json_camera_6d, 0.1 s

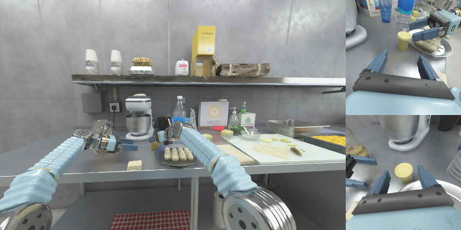R -89 133 657, -58 31 75, 77 -9 63, 75. L -213 160 619, 81 23 54, 52 13 -84, 81. Camera 1207, 0 -99 -15
{"right": {"position": [-0.089, 0.133, 0.657], "rotation": [-0.264, -0.947, 0.181, 0.767, -0.093, 0.635], "gripper": 0.075}, "left": {"position": [-0.213, 0.160, 0.619], "rotation": [0.266, -0.964, 0.019, 0.522, 0.128, -0.843], "gripper": 0.081}}

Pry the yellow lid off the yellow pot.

{"right": {"position": [-0.102, 0.138, 0.675], "rotation": [-0.262, -0.949, 0.177, 0.768, -0.093, 0.634], "gripper": 0.075}, "left": {"position": [-0.213, 0.159, 0.618], "rotation": [0.266, -0.964, 0.018, 0.521, 0.128, -0.844], "gripper": 0.081}}
